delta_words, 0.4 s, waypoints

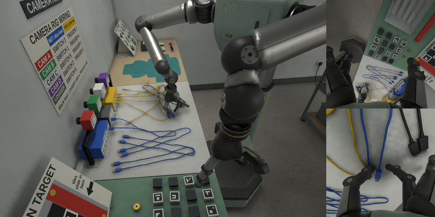R 16 767 947, 0 100 0, 90 0 44, 22, tips 0 -20 145, 23 103 129, 0 19 146, -23 103 129. L 136 457 300, -1 100 0, -92 -1 -40, 126, tips 0 76 145, 23 -102 129, 0 -74 147, -23 -102 129. Base. Camera 791, -3 62 78, 100 5 0

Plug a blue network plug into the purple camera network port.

R right 2 down 1 near 10 open 1t500500500i500500500m500501500r500500500 L right 0 tipaway 0t500500500i500500501r500500501 B500500500
